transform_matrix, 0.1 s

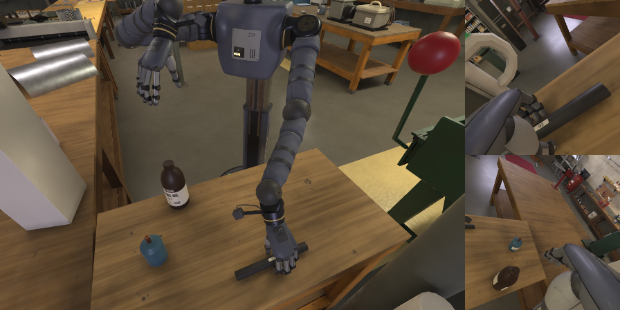R 567 -74 417, 0 0 -100, 100 0 0, 96, tips 15 -12 123, 21 106 124, 4 106 125, -13 107 122, -28 104 102. L 731 331 15, 4 -2 -100, -71 -71 -2, 41, tips 15 -17 125, 21 -73 125, 4 -73 125, -12 -74 122, -27 -74 109. Camera 1035 340 699, -68 -31 -67, -40 92 -2
right matrix: -0.002 1.000 0.000 0.567 1.000 0.002 0.000 -0.074 0.000 0.000 -1.000 0.417; gripper: 0.096; thumb: 0.015 -0.012 0.123; index: 0.021 0.106 0.124; middle: 0.004 0.106 0.125; ring: -0.013 0.107 0.122; little: -0.028 0.104 0.102
left matrix: 0.704 -0.709 0.042 0.731 -0.709 -0.705 -0.019 0.331 0.043 -0.016 -0.999 0.015; gripper: 0.041; thumb: 0.015 -0.017 0.125; index: 0.021 -0.073 0.125; middle: 0.004 -0.073 0.125; ring: -0.012 -0.074 0.122; little: -0.027 -0.074 0.109

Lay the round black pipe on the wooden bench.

right matrix: -0.002 1.000 0.000 0.568 1.000 0.002 0.000 -0.074 0.000 0.000 -1.000 0.417
left matrix: 0.704 -0.709 0.042 0.731 -0.709 -0.705 -0.017 0.332 0.042 -0.018 -0.999 0.014; gripper: 0.033; thumb: 0.015 -0.022 0.125; index: 0.021 -0.068 0.125; middle: 0.004 -0.068 0.125; ring: -0.012 -0.068 0.122; little: -0.027 -0.069 0.109
